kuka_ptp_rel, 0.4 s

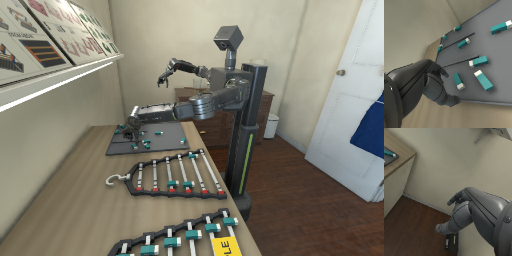R joints 144 93 -129 124 70 -79 47, 441 -403 223, 0 0 -100, 96 -26 0, 36, tips 13 6 105, 12 72 106, 5 36 62, -8 34 56, -18 33 50. L joints 86 41 -101 68 118 -46 -44, 627 200 59, 0 0 -100, -53 85 0, 35, tips 13 -7 105, 12 -72 105, 5 -37 63, -8 -34 56, -18 -33 50. Torso joints 690. Base. Camera 500 1042 523, -19 -89 -42, -98 20 4

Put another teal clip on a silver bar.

R: PTP_REL {A1 0.01, A2 0.05, A3 0.02, A4 0.04, A5 -0.01, A6 -0.03, A7 -0.01}
R: GRIP(36.0)
L: PTP_REL {A1 -1.85, A2 -3.03, A3 0.96, A4 -3.44, A5 1.28, A6 -1.48, A7 -4.46}
L: GRIP(36.8)
